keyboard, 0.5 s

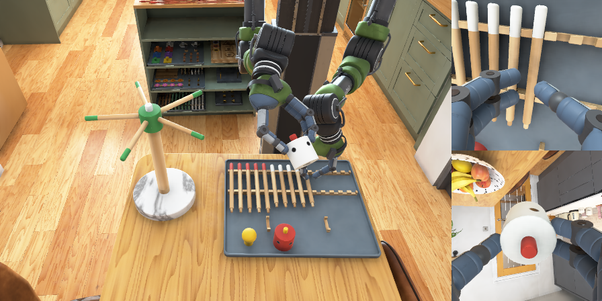R 140 469 512, 42 48 -77, 87 2 49, 42, tips 0 -29 144, 12 30 146, -12 30 146. L 252 752 687, -23 97 0, 97 23 0, 13, tips 0 16 145, 12 -14 146, -12 -14 147. Base. Camera 1762, 0 69 72, 100 0 0

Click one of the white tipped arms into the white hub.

R> a32 r75 w21 k14 e3 l12 x15 L> w1 x1
